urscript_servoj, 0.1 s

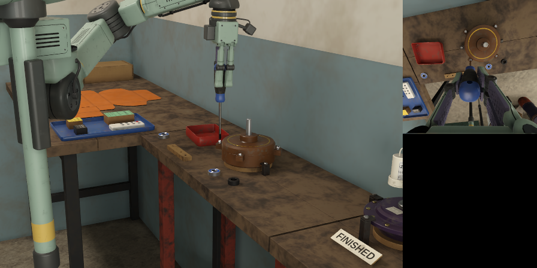R joints -34 110 68 103 64 108 -45, 631 -156 1025, -2 2 -100, -51 -86 -1, 31. Torso joints 603. Base. Camera -400 -1068 1282, 69 66 -28, 69 -72 0
servoj([-0.6003, 1.9184, 1.1794, 1.7900, 1.1173, 1.8775, -0.7926])
rq_move(190)
set_torso([0.603])
set_base([0.000, 0.000, 0.0000])

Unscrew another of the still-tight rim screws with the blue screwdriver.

servoj([-0.5947, 1.9115, 1.1694, 1.7995, 1.1331, 1.8870, -0.2992])
rq_move(209)
